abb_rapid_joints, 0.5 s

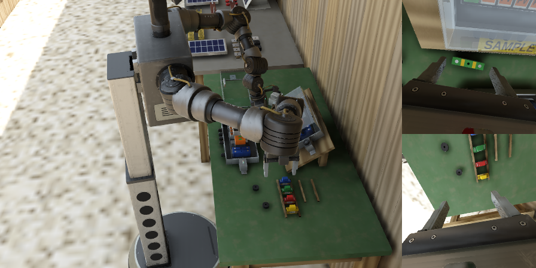R joints 101 54 -118 128 -71 -6 -102, 397 -349 228, 0 0 -100, 99 -12 0, 89. L joints 78 25 -121 101 -43 -34 -38, 507 164 66, 33 -10 -94, -28 -96 0, 92. Torso joints 925. Base. Camera -2 -1370 1329, 9 76 -65, 98 -17 -5
T_ROB_R: MoveAbsJ [101.1,54.4,-118.3,127.6,-70.7,-6.3,-102.4], vmax, fine, tool0;
T_ROB_R: g_MoveTo 89.4;
T_ROB_L: MoveAbsJ [77.5,24.6,-121.4,101.1,-43.0,-34.3,-37.7], vmax, fine, tool0;
T_ROB_L: g_MoveTo 91.9;
Set_torso [924.7];
Set_base [0.0,0.0,0.0];

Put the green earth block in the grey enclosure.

T_ROB_R: MoveAbsJ [101.1,54.5,-118.3,127.7,-70.7,-6.4,-102.4], vmax, fine, tool0;
T_ROB_L: MoveAbsJ [73.2,23.5,-122.3,95.4,-38.0,-34.3,-42.6], vmax, fine, tool0;
T_ROB_L: g_MoveTo 51.9;
Set_base [-0.1,0.0,0.0];
